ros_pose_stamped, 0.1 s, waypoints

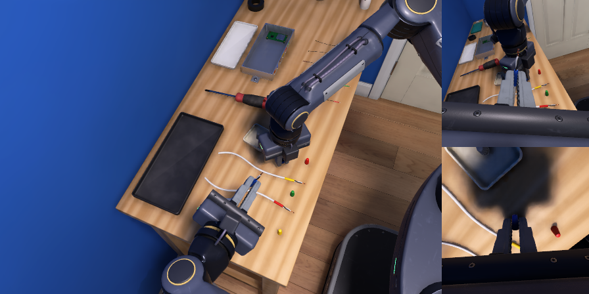R 496 -75 24, 0 0 -100, -72 -69 0, 10. L 506 91 207, -5 -95 -31, -93 16 -34, 5. Camera 391 322 811, 29 -41 -86, -90 -42 -11
right_pose: {position: {x: 0.4960, y: -0.0746, z: 0.0242}, orientation: {x: -0.920, y: 0.392, z: 0.001, w: 0.001}}
right_gripper: {position: 0.0098}
left_pose: {position: {x: 0.5061, y: 0.0906, z: 0.2066}, orientation: {x: 0.443, y: -0.679, z: 0.473, w: 0.344}}
left_gripper: {position: 0.0046}

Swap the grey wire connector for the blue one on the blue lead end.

right_pose: {position: {x: 0.4905, y: -0.0579, z: 0.0658}, orientation: {x: -0.878, y: 0.478, z: 0.018, w: 0.022}}
right_gripper: {position: 0.0000}
left_pose: {position: {x: 0.5058, y: 0.0911, z: 0.2063}, orientation: {x: 0.443, y: -0.680, z: 0.473, w: 0.343}}
left_gripper: {position: 0.0000}
